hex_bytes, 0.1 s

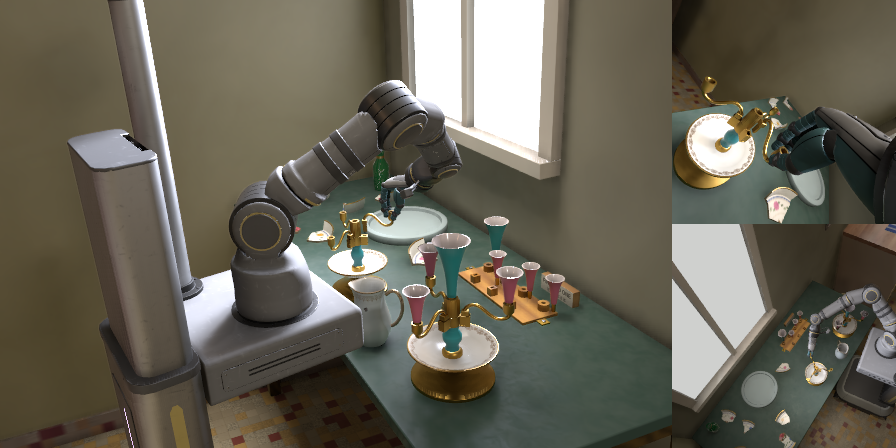R 80 565 1405, -16 97 20, -58 -25 78, 6, tips 12 31 105, 19 47 105, 2 53 108. Base. Camera 761, -3 38 92, 100 7 0

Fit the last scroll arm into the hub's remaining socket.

800800800800800800FFF800800800800800800800800800800800800
